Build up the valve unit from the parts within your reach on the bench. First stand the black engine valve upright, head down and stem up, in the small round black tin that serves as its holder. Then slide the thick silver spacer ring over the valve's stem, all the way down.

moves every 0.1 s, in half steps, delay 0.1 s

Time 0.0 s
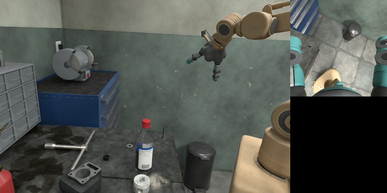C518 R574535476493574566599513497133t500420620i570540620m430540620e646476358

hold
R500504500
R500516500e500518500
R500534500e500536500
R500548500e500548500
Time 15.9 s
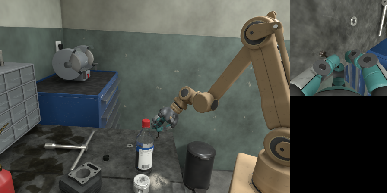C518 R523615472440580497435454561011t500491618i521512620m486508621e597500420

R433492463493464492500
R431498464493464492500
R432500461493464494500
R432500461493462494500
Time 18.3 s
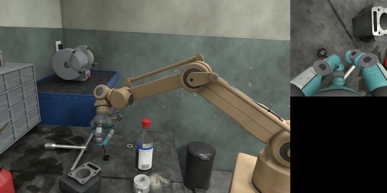C518 R461617436506581441409480464011t500491618i521512620m486508621e549538423

R503514501498500501500
R502512499498500501500
R500508500
R500504500501500504500
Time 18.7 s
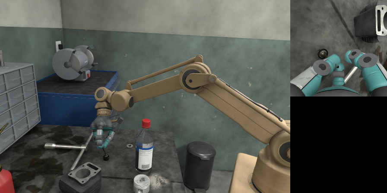C518 R462620436505580440409479464011t500491618i521512620m486508621e549540424

R502502499501500508500
R506502500501500515500
R513502500500500523500
R517500500500500530500
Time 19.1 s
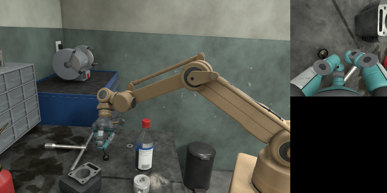C518 R462621436499580440411472464011t500491618i521512620m486508621e550538424

R519500499501500532500
R516502498502500529500
R513502500502500523500
R511502500502500516500
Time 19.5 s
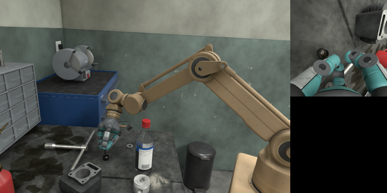C518 R465622435482579441419454464011t500491618i521512620m486508621e556529423

hold
hold
hold
Rt500496502m497502501
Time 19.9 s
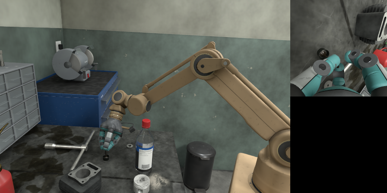C518 R466622436478578441421451463011t500491618i521512620m486508621e557527423

hold
Rt500496502
Rt500496502m497502501
Rt500496502
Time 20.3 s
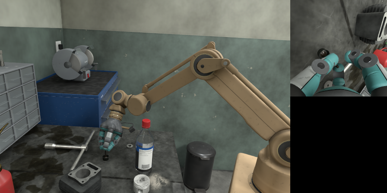C518 R466622436478578441421451463016t500487621i521512620m484509622e557527423

Rt500496501m497502500
Rt500496501m497502500
Rt500496501
Rt500496501m497502500
Rt500496501m497502500
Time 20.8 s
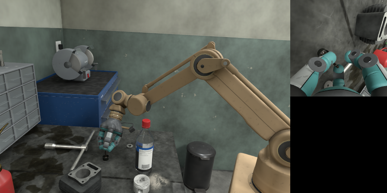C518 R466622436478578441421451463021t500483622i521512620m481511622e557527423

Rt500496501
Rt500496500m497502500
R500496500t500501497i497498502m503498501
R502488506t500499496i499499499m502499498
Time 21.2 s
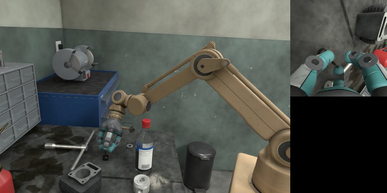C518 R466622436478578441421451463026t500478623i521512620m478513621e557527423

R507478512500502500500t500495497i502501499m499501498
R516460526499506498500t500491499i506503498m495503497
R525448538499512498500t500489500i509505500m491505499
R538452546498522494500t500491500i509505500m491505500
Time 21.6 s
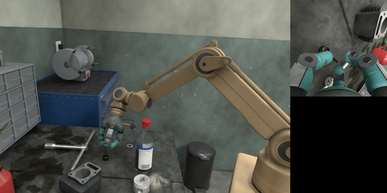C518 R468616439477578442420451466031t500473619i522513619m478513619e562523424

R545468547495532493500
R548486542495536491500
R546496538497538491500
R545502535497538491500t500499500
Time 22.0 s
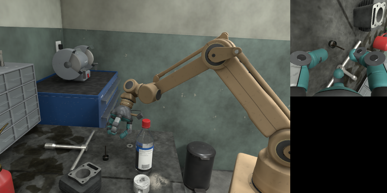C518 R476611448470578445413454483046t500466619i529517619m471517620e568518425

R544504533497536491500
R544504533497536491500
R544504533497538491500
R544504533497536491500
